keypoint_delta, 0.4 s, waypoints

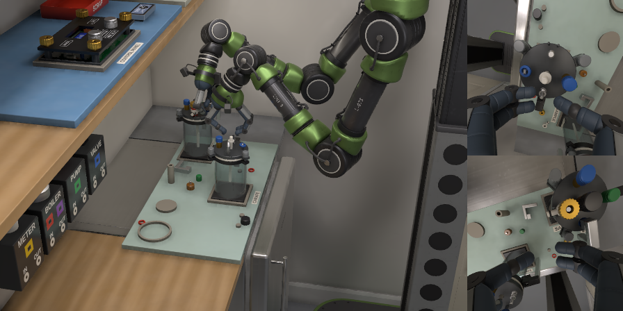R -77 905 1892, 0 100 5, 39 -5 92, 29, tips 0 -24 129, 12 22 131, -12 22 131. L -3 914 1762, 9 100 -1, -99 9 8, 24, tips 0 20 129, 12 -21 130, -12 -21 131. Base. Camera 1117, 0 49 87, 100 0 0

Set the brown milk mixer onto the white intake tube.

R466589408518503506470495522t500500500i500500500m500500500 L448491380488498481493501521t500502500i500499500m500499500 B500500500
